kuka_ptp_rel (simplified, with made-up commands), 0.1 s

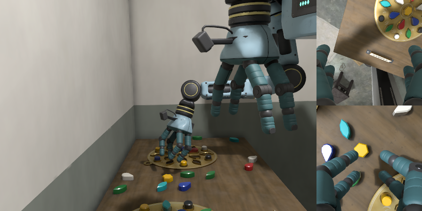R joints -15 -10 25 107 16 -71 44, 384 -312 75, 40 11 -91, 27 -96 0, 31, tips 19 -23 131, 19 24 131, -19 23 131, -19 -23 131. L joints 73 43 -83 110 -103 90 -24, 431 137 289, 0 0 -100, 0 -100 0, 112, tips 19 66 131, 19 -66 131, -19 -66 131, -19 66 131. Torso joints 871. Base. Camera 702 488 374, -33 -93 -15, -94 33 -4

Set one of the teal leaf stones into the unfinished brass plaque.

R: PTP_REL {A1 1.55, A2 0.34, A3 -2.34, A4 -1.96, A5 -1.30, A6 0.67, A7 1.84}
